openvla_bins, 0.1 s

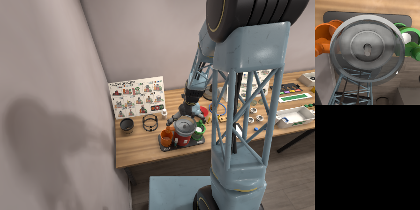R 175 101 899, 0 65 76, 98 -16 13, 152, tips 0 -111 164, 30 109 166, 0 109 166, -30 109 166. Base. Camera 984, 0 -65 -76

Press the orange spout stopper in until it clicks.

128 132 132 128 128 128 255 128 128 128 128 128 128 128 128 128 128 128 128 128 128 128
